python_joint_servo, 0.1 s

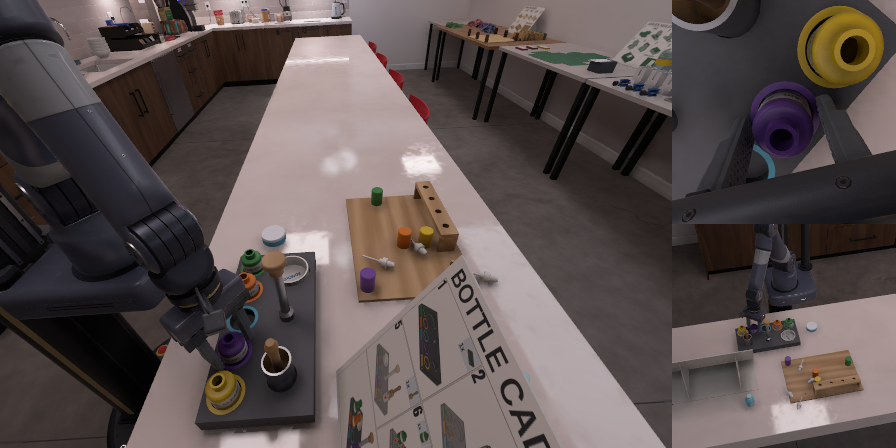R joints 38 32 113 0 25 1, 353 -228 51, 13 -11 -99, -62 -79 0, 53. Torso joints 565. Base. Camera 527 -490 508, 2 77 -63, 100 -6 -4
arm.servo_j([0.660, 0.558, 1.980, -0.008, 0.433, 0.009])
arm.gripper.move(0.053)
torso.move(0.565)
base.move(0.000, 0.000, 0.000)

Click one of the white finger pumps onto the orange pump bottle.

arm.servo_j([0.661, 0.521, 1.978, -0.007, 0.471, 0.008])
